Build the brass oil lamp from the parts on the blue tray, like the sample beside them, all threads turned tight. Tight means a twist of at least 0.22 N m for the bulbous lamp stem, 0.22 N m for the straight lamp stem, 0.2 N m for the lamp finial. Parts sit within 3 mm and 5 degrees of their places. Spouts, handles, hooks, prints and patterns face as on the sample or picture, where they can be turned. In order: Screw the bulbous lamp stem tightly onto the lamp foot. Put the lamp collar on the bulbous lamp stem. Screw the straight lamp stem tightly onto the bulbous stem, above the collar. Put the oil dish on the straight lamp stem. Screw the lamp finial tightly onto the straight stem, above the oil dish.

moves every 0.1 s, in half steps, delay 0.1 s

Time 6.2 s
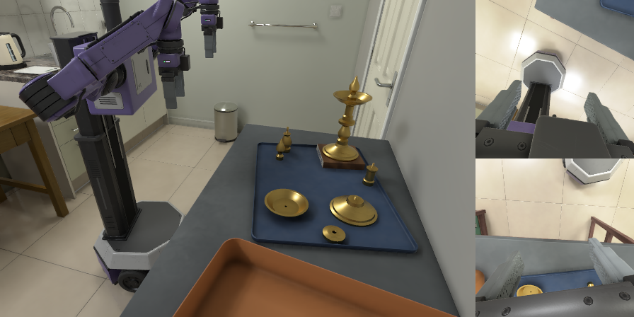C530 R455559442500600500503500600094e390545408 L474541522500600500497500400094e440500598

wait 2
R500502500e498496498 L500502500e505494503
Re494492499 Le508488507
Re491486498 Le510480508
Re489484498 Le512476510
Re487480499 Le514472509
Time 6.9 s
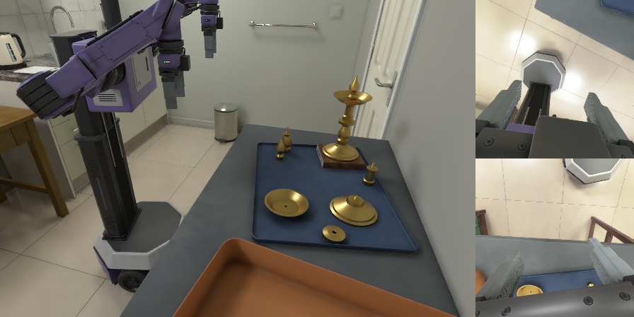C530 R455559442500600500503500600094e389543408 L474541522500600500497500400094e442497599

Re487478499 Le514472509
Re487478499 Le514472509
Re490480500 L500498502e512474508
R500498500e492482500 Le511478506
Re494486499
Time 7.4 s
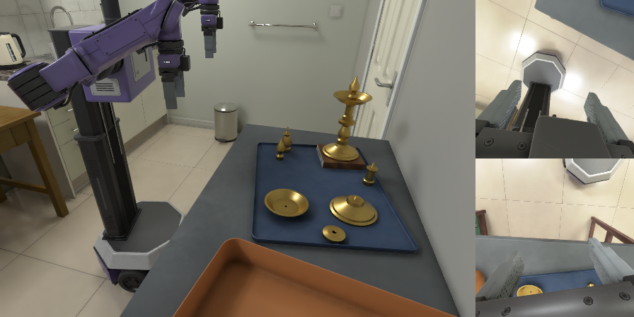C530 R455559442500600500503500600094e387539408 L474541522500600500497500400094e445491601

hold
hold
hold
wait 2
B500500498
B500500491
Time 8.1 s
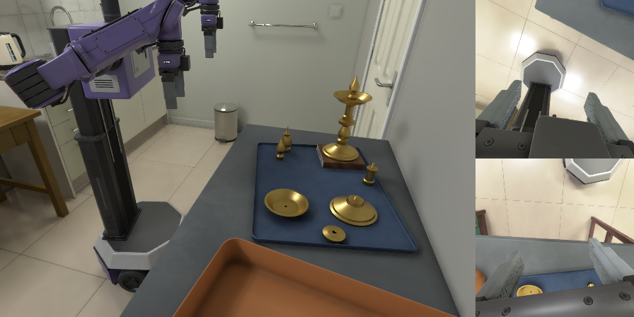C530 R455559442500600500503500600094e386537408 L474541522500600500497500400094e446490601

B500500481
B500500470
R498500498 L497500497 B500500460
B500500451
R496500499 B500500443
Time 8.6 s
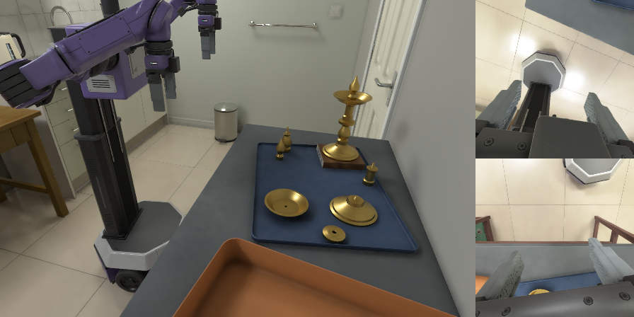C530 R445559435500600500513500599094e370537407 L471541512500600499487499401094e452490592

L500498498 B500500436
B500500429
B500500424
B500500420
R498498500 L498500500 B500500418
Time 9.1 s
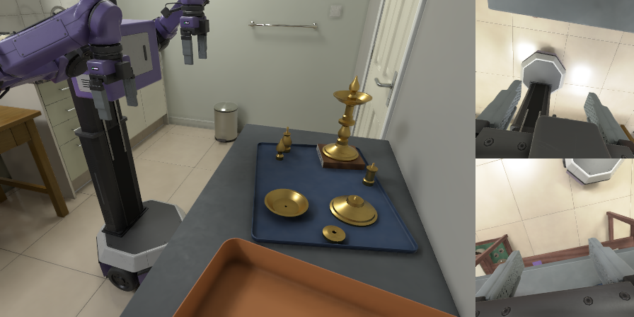C530 R419559421500600500534500594094e343537409 L462541490500600500466500406094e460490574

B500500416
B500500416
B500500416
B500500419
B500500423
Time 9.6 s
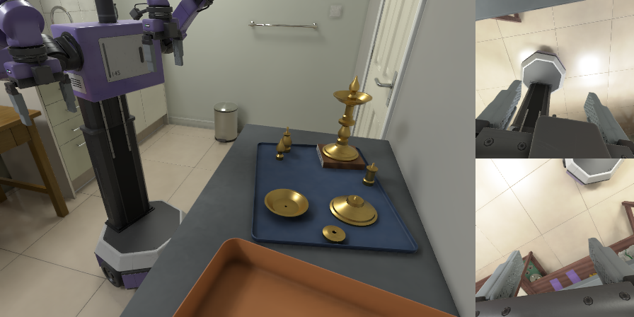C530 R376559411500600500563500578094e297538427 L440541463500600500437500422094e466490540

B500500428
B500500434
B500500441
R502500500 B500500449
B500500458
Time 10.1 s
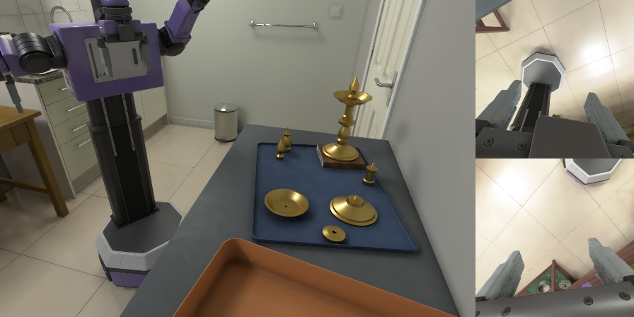C530 R344559413500600500580500560094e273538447 L419541448500600500420500440094e462490518

B500500468
R504498501 L504500501 B500500478
B500500488
B502500496
R502500500 B508500500
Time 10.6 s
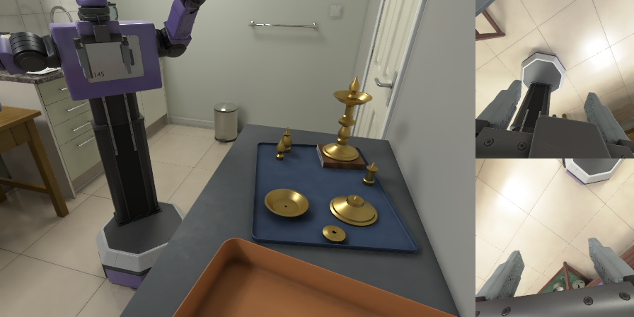C530 R333559416500600500585500553094e266537454 L410541444500600500415500447094e461490512

L502500500 B517500501
R503502495 B526500501
B535500501
B543500500
B550500500
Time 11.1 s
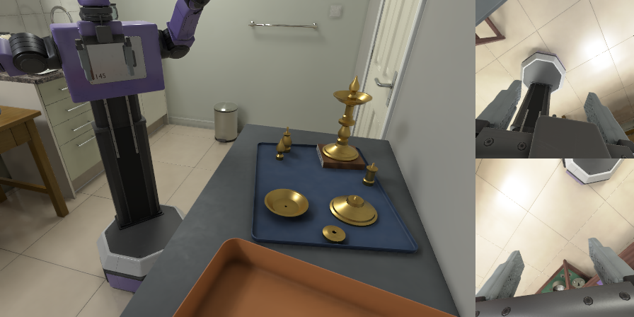C530 R339559408500600500585500553094e272537445 L416541436500600500415500447094e466490503

B556500500
B562500500
B566500500
B570500500
B572500501
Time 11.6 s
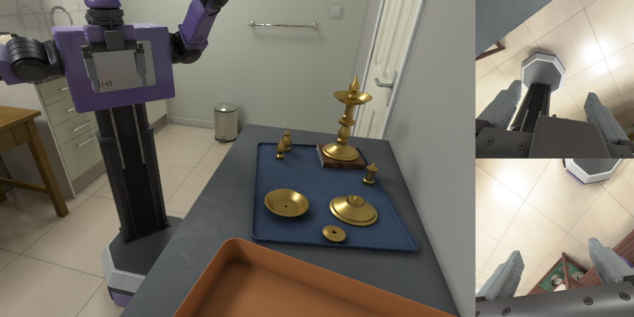C530 R357559379500600500585500553094e292537414 L433541408500600500415500447094e486490472

B573500501
B573500500
B572500500
B570500500
B566500501
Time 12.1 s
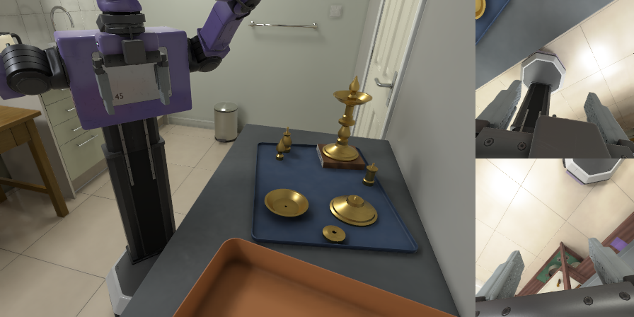C530 R375559350500600500585500553094e308537388 L452541378500600500415500447094e502490446

B561500500
B555500500
B549500500
B542500500
B534500500
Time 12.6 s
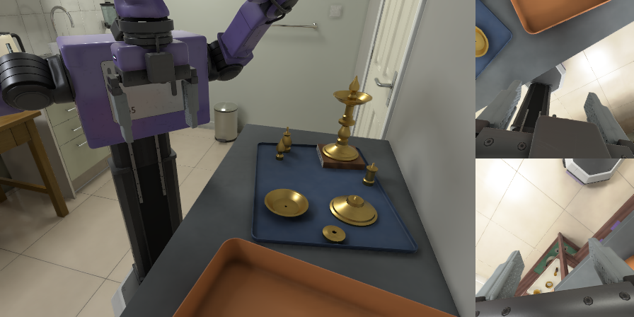C530 R393559321500600500585500553094e326537358 L470541350499600500415500447094e521490416

B525500500
B516500500
B507500501
B502500504
B500500511
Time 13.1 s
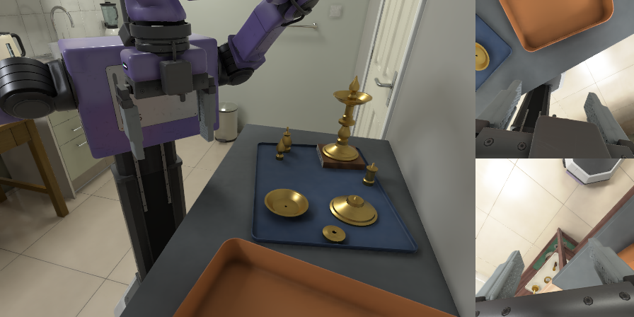C530 R398559313500600500585500553094e331537351 L475541342499600500415500447094e525490410

B500500521
R504500499 B500500531
R506500499 L506500499 B500500540
L504500501 B500500547
B500500555
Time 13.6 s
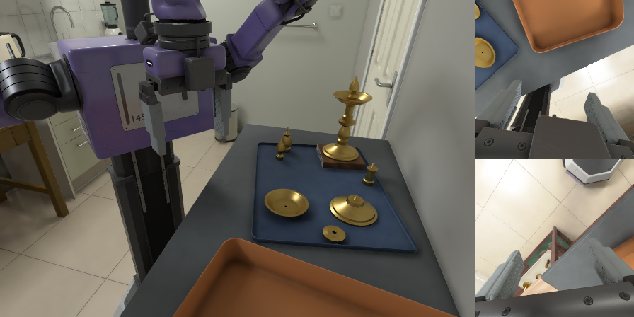C530 R409559311500600500580500560094e338537343 L483541346500600500420500440094e527490417

L501500504 B500500561
R502500500 B500500568
B500500573
B500500578
B500500581
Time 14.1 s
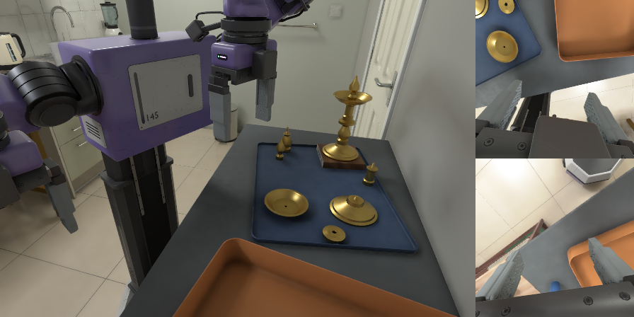C530 R439559309500600500564500577094e363537324 L503541360500600500436500423094e530490440

B500500584
B500500585
R500500502 B500500586
B500500585
B500500584
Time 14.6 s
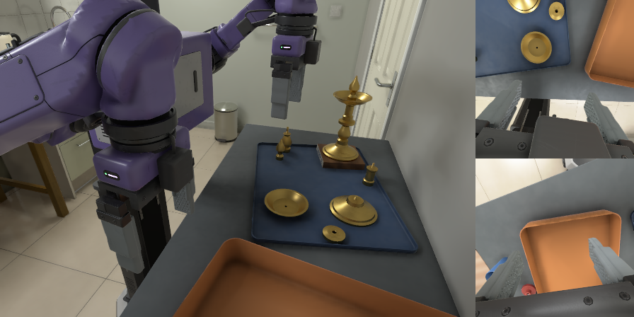C530 R478559316500600500538500592094e401537308 L524541384500600500462500408094e525490468

B500500581
B500500578
B500500573
B500500568
B500500561
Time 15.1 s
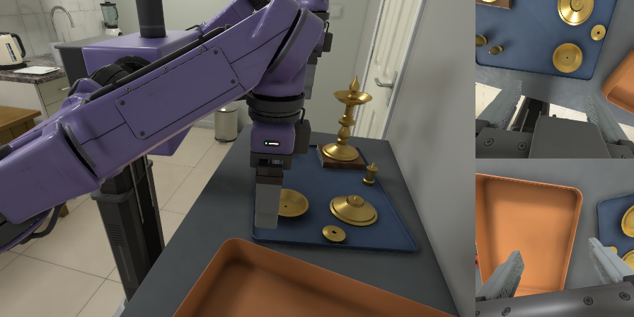C530 R514559336500600500508500600094e447537305 L537541415500600499492499400094e511490497

B500500554
R498498498 B500500547
B500500539
B500500530
L500500498 B500500521
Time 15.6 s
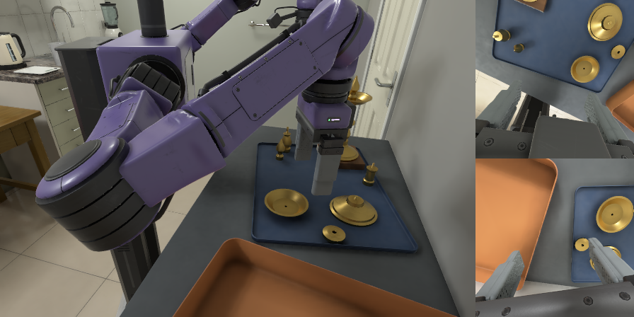C530 R530559351500600500491500600094e466537308 L539541433500600499509499400094e502490508

R498500498 B500500512
R497500497 L499500496
hold
hold
hold
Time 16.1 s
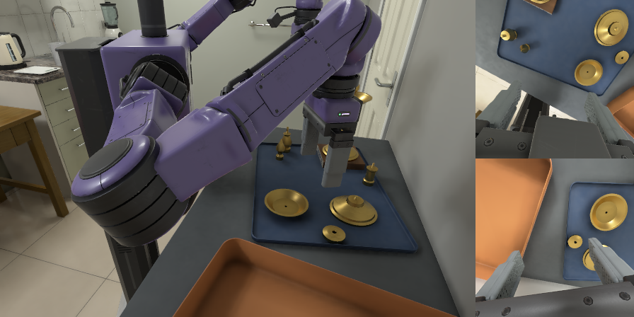C530 R533559355500600500487500599094e471537309 L539541437500600499513499401094e499490510

R500500502
hold
hold
hold
R513510530502490502500
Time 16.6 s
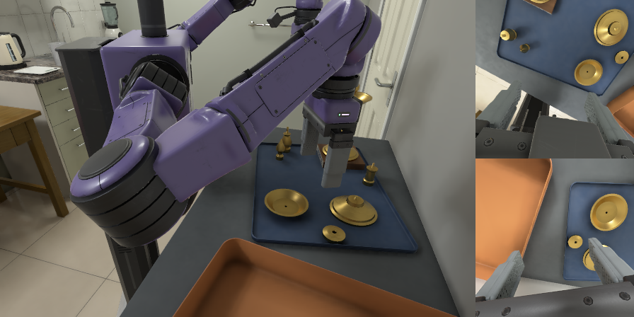C530 R533559355500600500487500599094e471537309 L539541436500600500513500401094e499490510

R528518561507478503500
R541528591511466504500
R548532606513456503500
R550536614517448502500
R550536616519444502500
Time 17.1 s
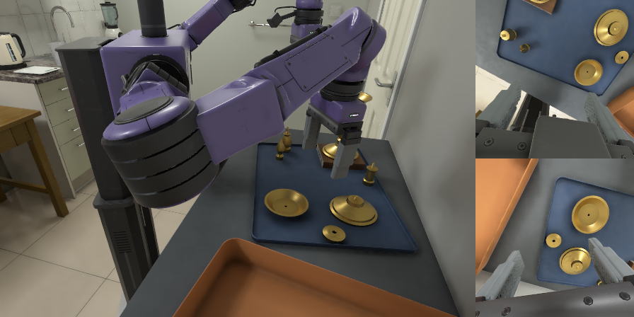C530 R542565374496600507461492592094e483523314 L539541437500600500513500401094e499490510

R548536616523440501500
R545536619524438499500e586474555
R539536622526436496500e582490556
R532536626528434496500e580502558
R524534626529432494500e575510559
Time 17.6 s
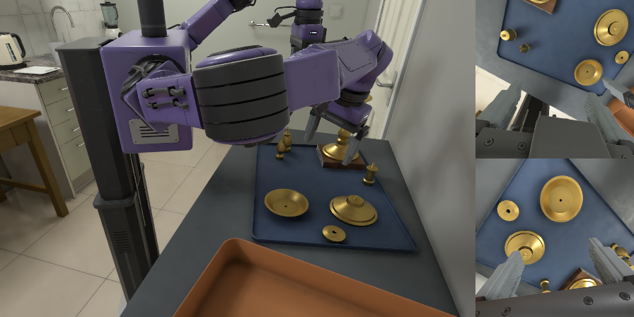C530 R551572398489598519427479565094e499516324 L539541436500600500513500401094e499490510

R518534627531432491500
R510536629532434489500
R504534630534436488464
R494534628534438486500e554542560
R487534628533442484500e551548562
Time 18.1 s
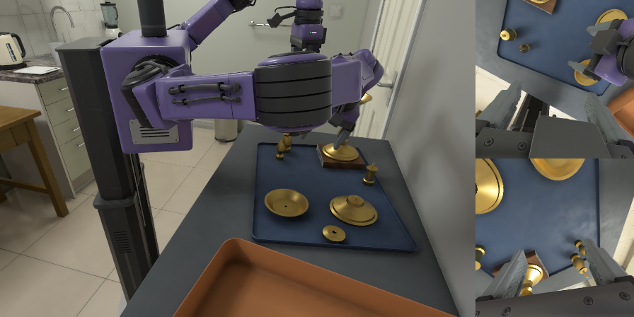C530 R554580427481592534404476513067e515520338 L539541436500600500513500401094e499490510

R483534627533446482500e544550562
R481534627533448482500e542550569
R479532626531452483500e536548570
R478532624527458484500e533548577
R481528609524468487500
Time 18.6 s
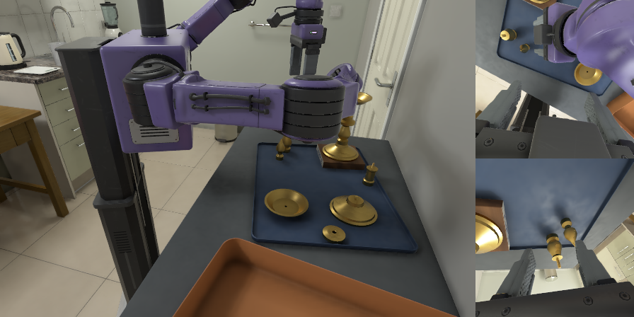C530 R550588455475585546406490468058e526530354 L539541436500600500513500401094e499489510

R485524589518476490500
R489514554511486493500
R495506526
hold
hold
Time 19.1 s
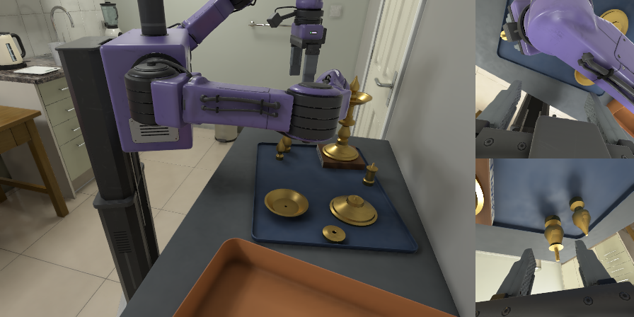C530 R548592470473582550411499454058e530537365 L539541437500600500513500401094e499489510

hold
R493522514
R484544530
R479564542e503538532
R479566542e504536536
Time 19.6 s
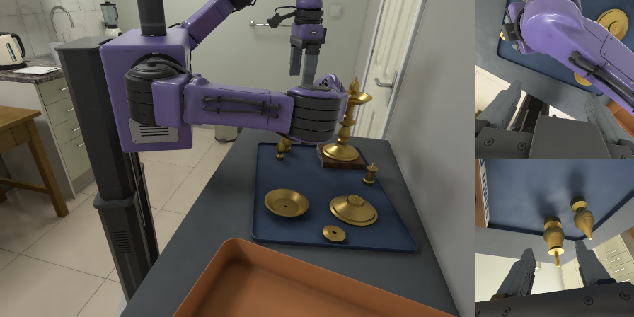C530 R546597473473582551411499454058e530538368 L539541436500600500513500401094e499489510

R480560537e501534531
R484548530502500498500
R488532521
R493522514
hold
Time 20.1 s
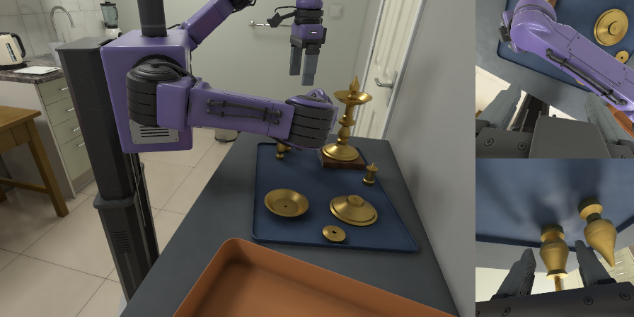C530 R542609481474582551411500454058e530546375 L539541436500600500513500401094e499489510

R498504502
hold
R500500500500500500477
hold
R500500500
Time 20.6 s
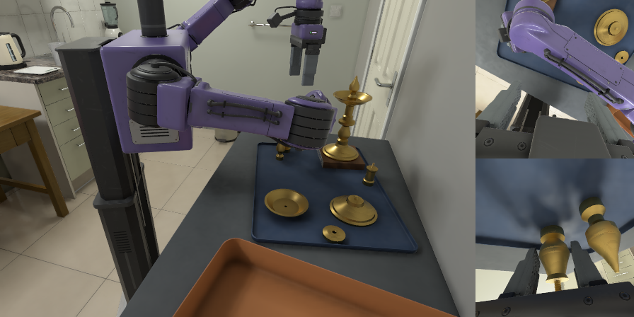C530 R542610481474582551411500454041e530546376 L539541436500600500513500401094e499490510

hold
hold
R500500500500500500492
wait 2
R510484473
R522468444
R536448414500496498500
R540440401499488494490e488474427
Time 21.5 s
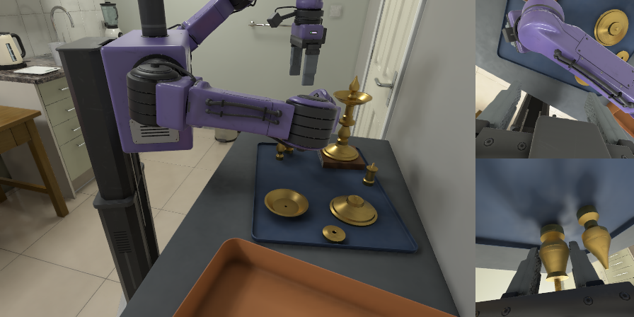C530 R545606475474582551411500454042e530544372 L540541437500600499513499401094e499490510

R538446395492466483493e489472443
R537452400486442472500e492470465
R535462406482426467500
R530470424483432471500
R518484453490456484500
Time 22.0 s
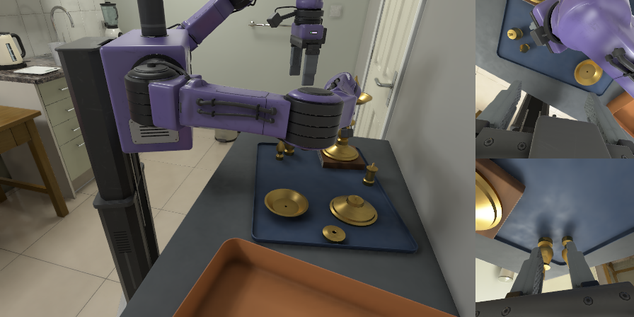C530 R553595453474590535434510426035e528537360 L539541436500600499513499401094e499489510

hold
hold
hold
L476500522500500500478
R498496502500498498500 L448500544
